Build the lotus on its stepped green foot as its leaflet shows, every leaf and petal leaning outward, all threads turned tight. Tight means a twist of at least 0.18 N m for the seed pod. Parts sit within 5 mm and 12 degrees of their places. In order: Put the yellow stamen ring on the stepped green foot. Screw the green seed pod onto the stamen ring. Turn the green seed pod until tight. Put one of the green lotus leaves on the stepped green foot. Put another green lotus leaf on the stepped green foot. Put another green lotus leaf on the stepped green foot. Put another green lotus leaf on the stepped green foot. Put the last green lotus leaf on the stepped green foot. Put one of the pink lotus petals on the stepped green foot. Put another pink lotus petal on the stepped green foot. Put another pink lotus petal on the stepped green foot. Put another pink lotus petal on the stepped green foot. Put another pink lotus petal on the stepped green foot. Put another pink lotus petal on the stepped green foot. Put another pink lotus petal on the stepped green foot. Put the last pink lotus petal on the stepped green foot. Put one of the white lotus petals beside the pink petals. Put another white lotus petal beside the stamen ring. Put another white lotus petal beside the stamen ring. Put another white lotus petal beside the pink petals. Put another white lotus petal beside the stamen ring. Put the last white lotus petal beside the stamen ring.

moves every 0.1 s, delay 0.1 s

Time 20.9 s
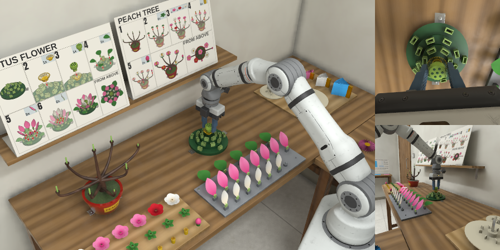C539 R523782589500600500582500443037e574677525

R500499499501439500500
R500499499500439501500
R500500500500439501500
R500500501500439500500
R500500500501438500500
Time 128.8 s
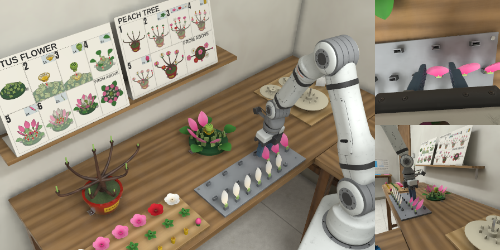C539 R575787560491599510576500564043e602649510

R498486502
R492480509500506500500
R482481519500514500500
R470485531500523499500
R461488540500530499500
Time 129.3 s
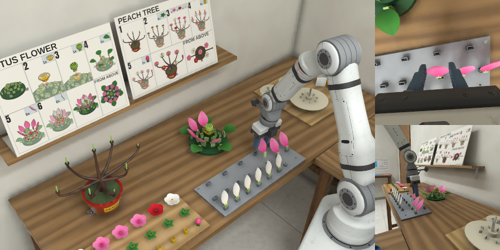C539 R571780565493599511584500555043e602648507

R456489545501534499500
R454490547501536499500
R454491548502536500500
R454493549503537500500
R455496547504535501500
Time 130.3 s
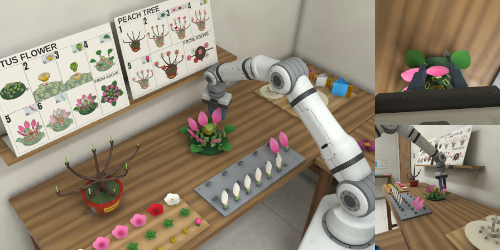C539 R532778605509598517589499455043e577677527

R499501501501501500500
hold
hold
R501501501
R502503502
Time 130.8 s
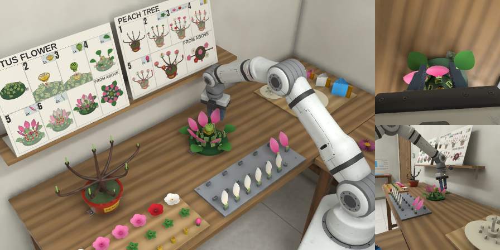C539 R532779606510598518589500453043e576679528

R502507502
R501509500501501500500
R500511499
R500511498500500500500
R500509499
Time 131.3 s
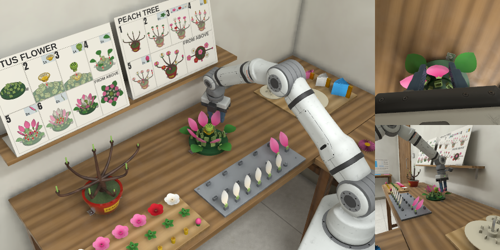C539 R532782606510598519588500453043e576681529

hold
hold
R499501500500500500504
hold
hold
hold
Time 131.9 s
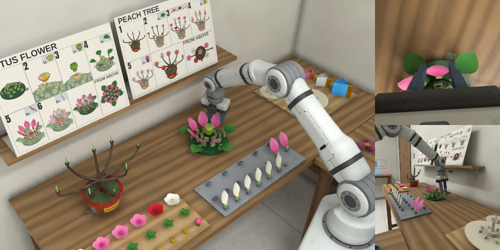C539 R532784606510598518588500453043e575682529

hold
hold
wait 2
R500488499
R502478496500499500500
R512470490499493500500
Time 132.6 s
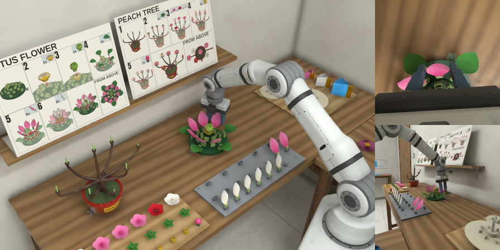C539 R532784606509598518588500453047e575681529

R525474482497485499500
R541480473496475499500
R552489465496468500500
R559497461496464500500
R560502461497464500500
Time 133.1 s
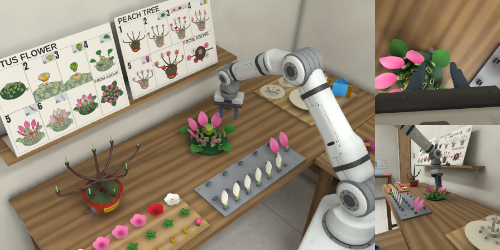C539 R543773598506598517597498476047e587663521

R559507461497464500500
R558509461498464500500
R557511462498465500500
R552512465499467500500
R539514474500475500500
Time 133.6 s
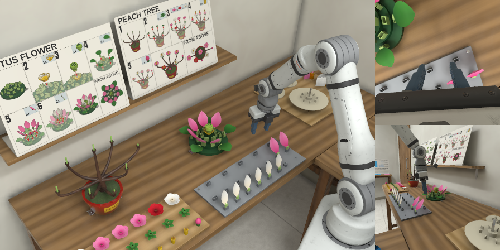C539 R575776576495599513590499543047e604649511

R525514484500483500500
R511510493
hold
R500500499
hold
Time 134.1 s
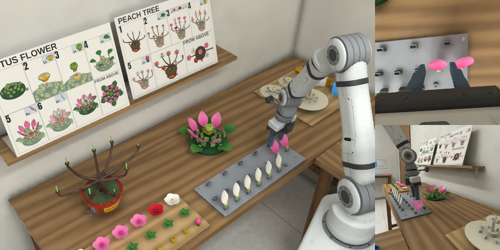C539 R587781569491599510576500564047e610647510

hold
R499507501
R499513502
R499517502
R499514502
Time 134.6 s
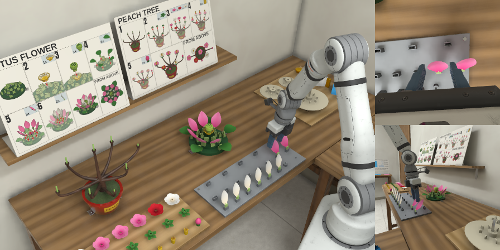C539 R587783569492599510577500564047e609649512

R499509501
hold
hold
hold
R500500499500499500497
hold
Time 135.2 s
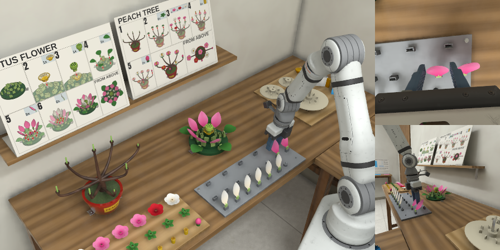C539 R586787569492599510577500564047e608651515

R500500500500500500497
hold
hold
hold
R499495501500501500500
R498486502500502500500
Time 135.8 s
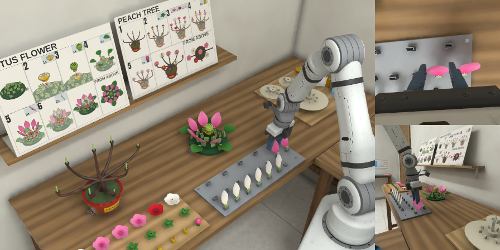C539 R586787569492599510576500565043e608651515

R490481506500512500500
R479483512498526499500
R468488518497539498500
R462492521497547498500
R460493522499551498500
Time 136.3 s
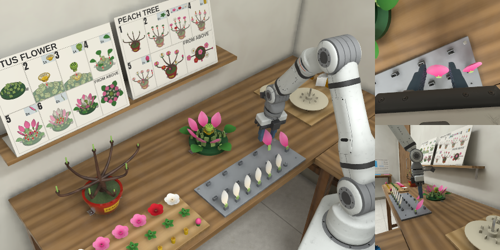C539 R577780575497599510595499531043e605650512

R459494523500553498500
R457494524501555498500
R456495524502556498500
R456496524504555497500
R457498524505554497500
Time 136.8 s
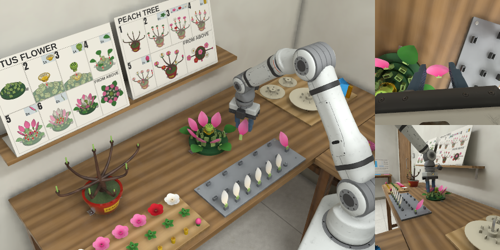C539 R556777586510599508582496443043e591660519

R462501522506549497500
R472506516506537498500
R482508510504523499500
R492505504502510500500
R498501501501503500500
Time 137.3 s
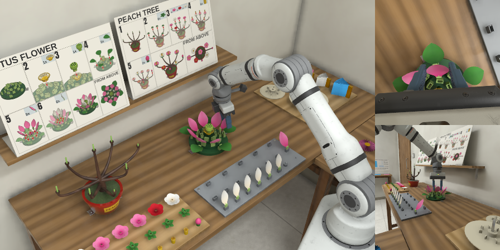C539 R541779594519598506531500405043e579674525

hold
hold
R501501501501500499500
R502502501
R502505500501500499500
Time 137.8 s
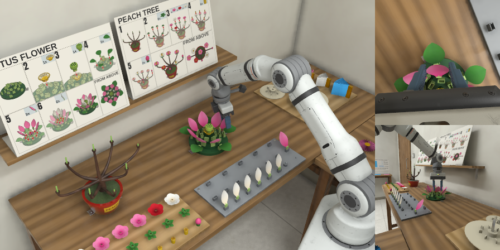C539 R541779595520598507530501405043e578675526

R501508500500500499500
R499511499
R498512499
R499508499
hold
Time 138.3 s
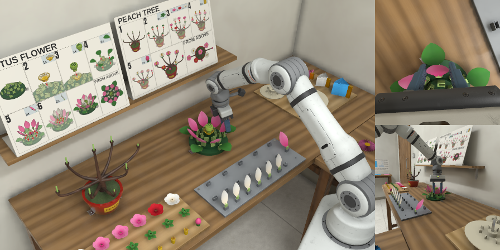C539 R541783594521597507530501405043e577677527

hold
R500501500500500500504
hold
hold
hold
hold
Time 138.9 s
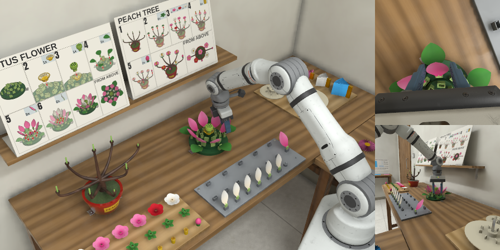C539 R541784594521597508530501405047e577677527

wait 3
R499489500
R500479499500499500500
R507472497499492501500
R519473494497482502500
R534477490494467502500
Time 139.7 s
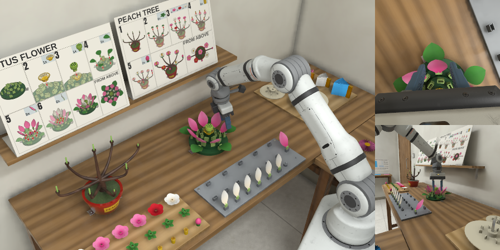C539 R541779594521598508531501405047e578673525

R546484486493456503500
R551492485494450503500
R553496485495449503500
R552500484496448503500
R552503484497448502500
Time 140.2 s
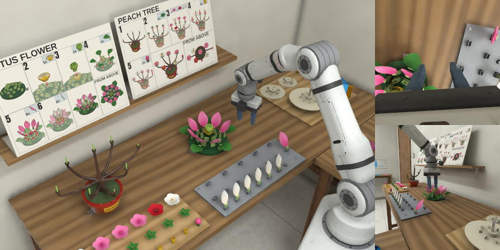C539 R563771588509599509587496451047e594657517

R552506485499448502500
R550508486500449502500
R548511486501451502500
R544514487502455502500
R533517491503466501500
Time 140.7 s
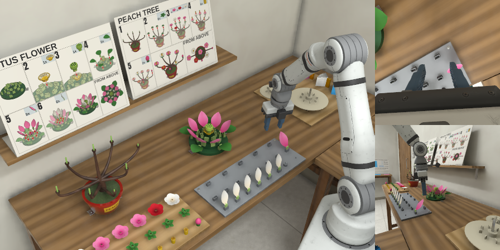C539 R588774580496599510594500535047e610649512

R520518495502479500500
R508513497501490500500
R503506499
hold
hold
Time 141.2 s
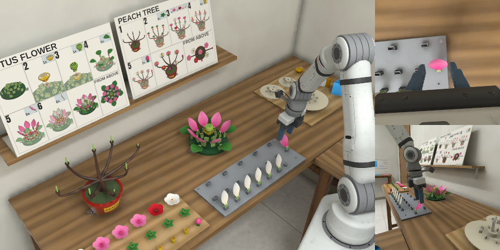C539 R598781578491599510576500565047e615649514

hold
hold
R499506501501500500500
R498513502502501501500
R498517502
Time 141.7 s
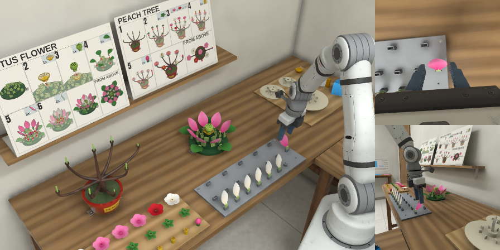C539 R598781578491599510576500565047e615650515

R499515502
R499509501
hold
hold
hold
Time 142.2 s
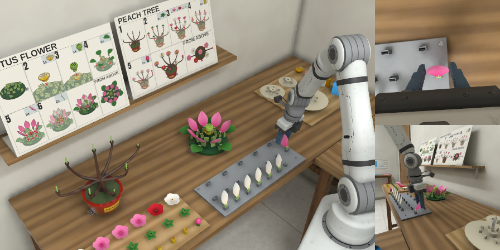C539 R597787578490599512577500564047e614652519

hold
R501500500500500500497
hold
hold
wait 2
R500500500500500500497
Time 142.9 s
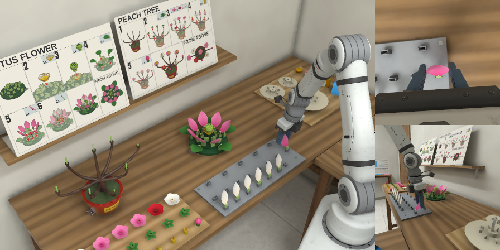C539 R597787578490599512577500564044e614652519

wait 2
R499495500
R497486500500502500500
R490481501498512500500
R479484501496528500500
R469490501494542500500
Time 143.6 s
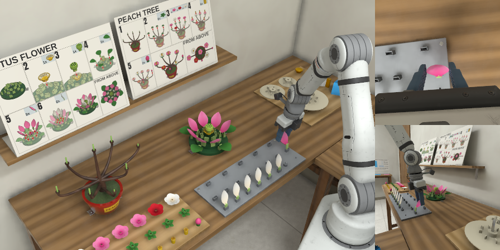C539 R597784579491599512578500562044e614650516

R464493501493549500500
R463493501494552500500
R462495501495553499500
R461495501496554498500
R461496501496555497500
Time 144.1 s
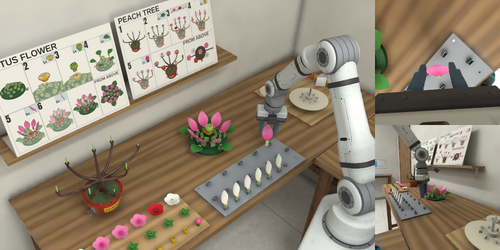C539 R581779579499600507600502492043e604652516

R462496502498555497500
R462497501499555496500
R461496501500555495500
R461497501500555494500
R461498502502554493500
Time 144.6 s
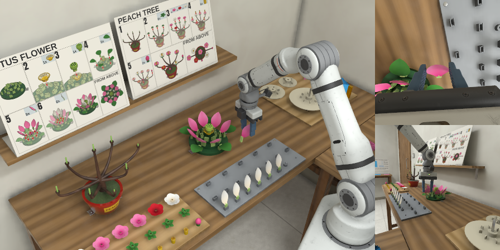C539 R560777580509600499545495411043e592659518

R461500501503554493500
R465502501503548493500
R473506501503537494500
R484507501502523496500
R493504499501511498500
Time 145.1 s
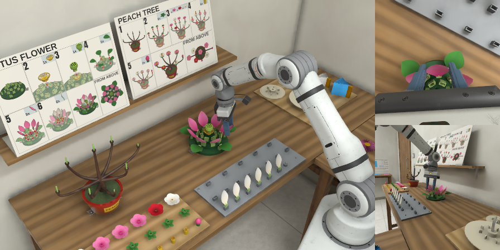C539 R542778580517598492463499407043e580670522

R499501500
hold
hold
R501501499500500499500
R502502498500501498500
